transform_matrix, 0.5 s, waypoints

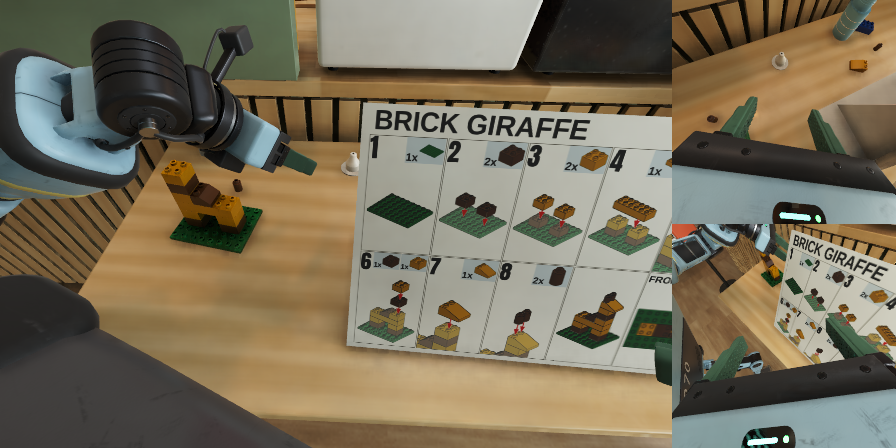R 383 -114 275, 20 79 -57, 97 -25 -1, 110. L 522 251 149, 65 -19 -74, -29 -96 0, 72. Base. Camera 212 32 436, 59 27 -76, 42 -91 0
right matrix: 0.147 0.969 0.198 0.383 0.555 -0.247 0.795 -0.114 0.819 -0.006 -0.574 0.275; gripper: 0.110
left matrix: 0.705 -0.287 0.648 0.522 -0.212 -0.958 -0.194 0.251 0.676 -0.001 -0.736 0.149; gripper: 0.072
base: 0.000 0.000 0.000

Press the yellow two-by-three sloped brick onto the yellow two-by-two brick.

right matrix: 0.146 0.969 0.199 0.382 0.555 -0.246 0.795 -0.114 0.819 -0.006 -0.574 0.275
left matrix: 0.705 -0.287 0.649 0.522 -0.212 -0.958 -0.194 0.252 0.677 -0.001 -0.736 0.149
base: 0.060 -0.011 -0.023
